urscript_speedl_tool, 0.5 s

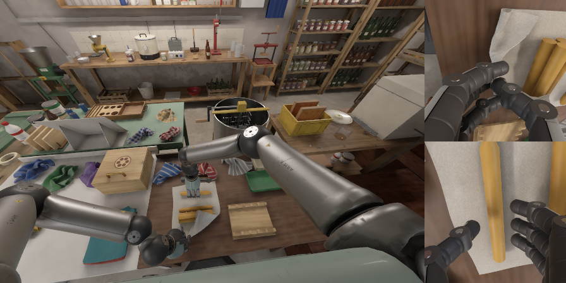R -97 766 349, 1 100 -1, 3 -1 -100, 35, tips 0 -27 145, 23 26 147, 0 26 147, -23 26 147. L -125 749 115, 18 95 25, -16 -22 96, 0, tips 0 5 145, 23 5 144, 0 -10 150, -23 5 144. Base. Camera 817, 0 73 69, 100 0 0

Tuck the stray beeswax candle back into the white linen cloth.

speedl(in_tool([0.000, -0.001, 0.008, 0.00, 0.00, 0.00]), a=5) # right
rq_move(199) # right
set_thumb([0.000, 0.008, -0.002]) # right
set_index([0.000, -0.004, -0.001]) # right
set_middle([0.000, -0.004, -0.001]) # right
set_ring([0.000, -0.004, -0.001]) # right
speedl(in_tool([0.000, 0.000, 0.000, 0.00, 0.00, 0.00]), a=5) # left
rq_move(255) # left
set_thumb([0.000, 0.000, 0.000]) # left
set_index([0.000, 0.000, 0.000]) # left
set_middle([0.000, 0.000, 0.000]) # left
set_ring([0.000, 0.000, 0.000]) # left
set_base([0.000, 0.000, 0.000])
